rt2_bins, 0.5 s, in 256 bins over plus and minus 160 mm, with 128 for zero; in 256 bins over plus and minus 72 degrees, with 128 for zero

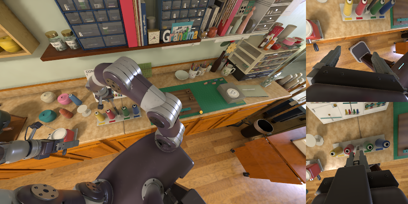R 503 -63 249, 26 -12 -96, -43 -90 0, 17. L 360 224 278, 13 -42 -90, -69 -69 22, 94. Base. Head -38 56. Camera -2 -43 827, 44 -35 -83, -62 -79 0

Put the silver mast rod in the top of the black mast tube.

0 128 128 122 128 128 128 255 128 128 128 128 128 128 0 128 128 128 128 128
